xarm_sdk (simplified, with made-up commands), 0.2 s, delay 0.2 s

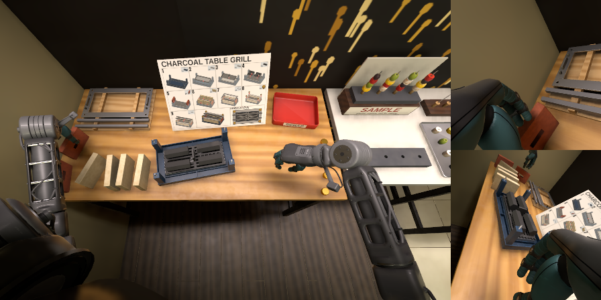R 515 3 163, 2 2 -100, -17 99 1, 20, tips 15 29 124, 24 65 125, 6 64 125, -10 40 66. L 167 722 125, 1 -1 -100, -4 -100 1, 46, tips 15 -16 125, 24 -77 125, 7 -77 125, -10 -40 66. Base. Head 35 66. Camera 208 34 825, 33 23 -91, 58 -81 0
right.set_servo_cartesian([514.6, 3.2, 162.8, 179.3, 1.1, -170.5])
right.set_gripper_position(179)
right.move_thumb(15.4, 29.1, 124.1)
right.move_index(24.1, 64.7, 125.5)
right.move_middle(6.2, 64.1, 125.1)
right.move_ring(-9.9, 40.4, 65.9)
left.set_servo_cartesian([166.5, 722.3, 125.5, 179.6, -0.3, -2.4])
left.set_gripper_position(406)
left.move_thumb(14.6, -16.3, 124.8)
left.move_index(23.6, -77.1, 125.3)
left.move_middle(6.7, -77.1, 125.2)
left.move_ring(-9.8, -40.3, 65.9)
base.move(0.0, 0.0, 0.0)
head.move(35.5, 66.1)

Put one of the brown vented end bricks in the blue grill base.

right.set_servo_cartesian([514.8, 3.2, 162.9, 179.3, 1.1, -170.5])
right.set_gripper_position(178)
right.move_thumb(15.6, 28.9, 124.5)
right.move_middle(5.5, 64.2, 125.0)
right.move_ring(-9.9, 40.4, 65.8)
left.set_servo_cartesian([151.1, 761.2, 116.9, 181.7, 0.0, 20.0])
left.set_gripper_position(405)
left.move_thumb(14.7, -15.9, 124.8)
left.move_index(23.4, -77.3, 125.1)
left.move_ring(-9.8, -40.3, 66.0)
base.move(0.0, -0.1, 0.0)
